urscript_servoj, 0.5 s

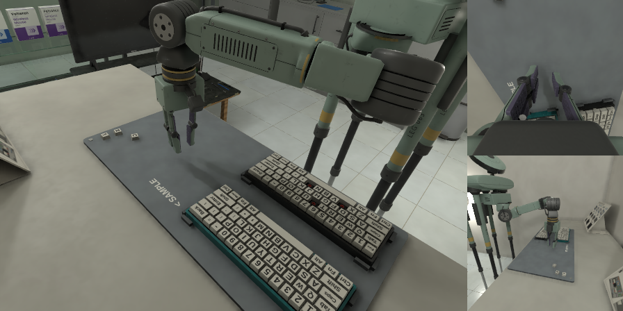R joints -37 105 84 101 -107 -93 30, 703 -128 64, -1 0 -100, -100 9 1, 26. Torso joints 618. Camera 949 334 440, -51 -59 -62, -79 60 8
servoj([-0.6520, 1.8352, 1.4701, 1.7661, -1.8589, -1.6222, 0.5296])
rq_move(200)
set_torso([0.618])

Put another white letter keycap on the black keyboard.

servoj([-0.2873, 1.8151, 1.5480, 1.3908, -1.8100, -1.6352, 0.6255])
